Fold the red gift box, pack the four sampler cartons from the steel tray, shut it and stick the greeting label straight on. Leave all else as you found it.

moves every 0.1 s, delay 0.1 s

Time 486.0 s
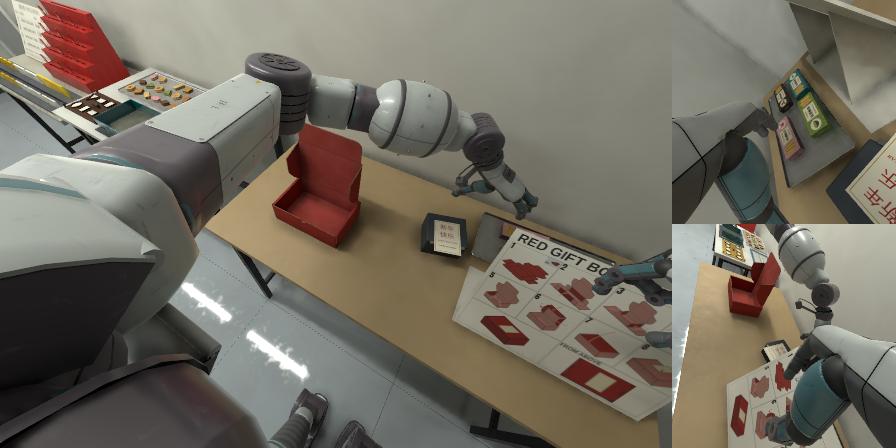C555 R607596276499600499462500592039t521517653i522599655m508554593e642541142 L611642366512596525410500544119t522531641i530353643m506353643e473561367

L554521489506501497500e552515479
L554522487506501497500e551515476
L554523487506501497500e551516472
L554523487506501497500e552518467
L550521488506501497500e548516465
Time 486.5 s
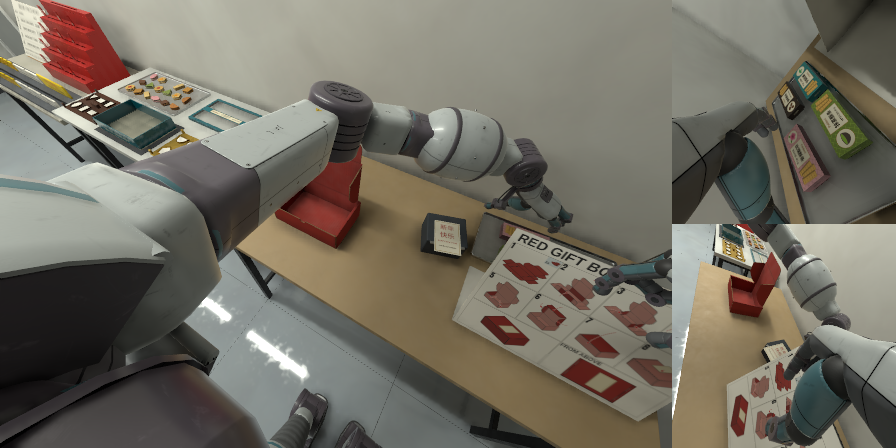C555 R607595276499600499462500592039t521517653i522599655m508554593e642541142 L641654360517593534411499546119t522531641i530353643m506353643e505571351

L533513492e531510476
L513506496e512504490
hold
hold
hold
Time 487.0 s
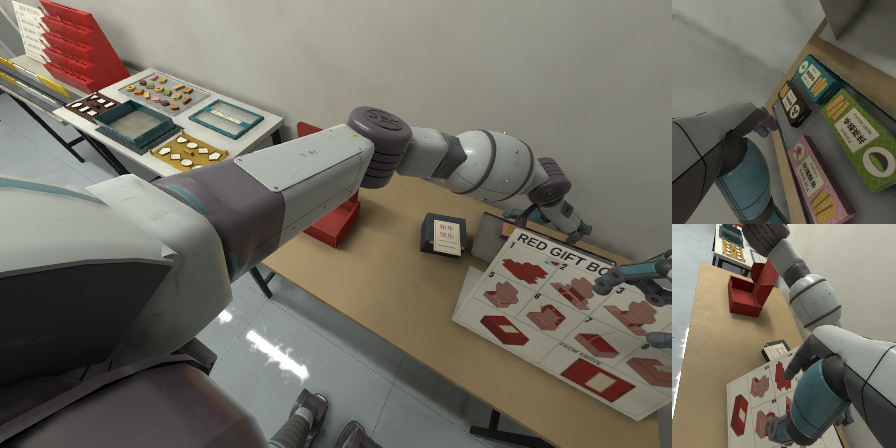C555 R607595276498600500462500592039t521517653i522599655m508554593e642541142 L652658357519591537412499547119t522531641i530353643m506353643e513573345

hold
L502501501
hold
hold
L500500500
